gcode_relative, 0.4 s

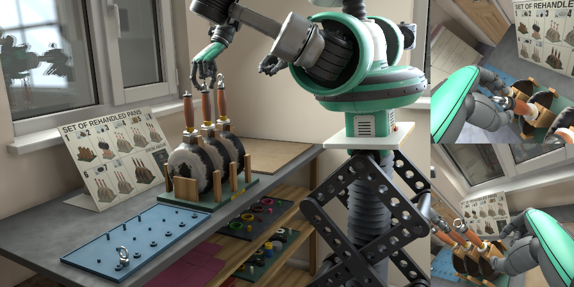R 390 -182 383, 1 88 -47, 100 -2 0, 21, tips 14 22 125, 15 72 126, 6 43 74, -10 40 66, -22 39 59. L 468 106 361, 0 -3 -100, -46 -89 2, 27, tips 15 -26 125, 24 -67 125, 6 -68 125, -9 -40 66, -22 -39 59. Base. Camera -275 1145 490, 55 -80 -25, -83 -56 -6

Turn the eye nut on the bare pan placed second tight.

T2 G91 G1 X0.5 Y-0.1 Z1.4 A-0.1 B0.3 C36.2 S18.8
T2 M100 (thumb) 0.1 -3.1 0.0
T2 M100 (index) -0.8 2.2 0.0
T2 M100 (middle) 0.0 2.3 0.0
T2 M100 (ring) -1.0 0.1 -0.1
T2 M100 (little) 0.9 0.0 0.0
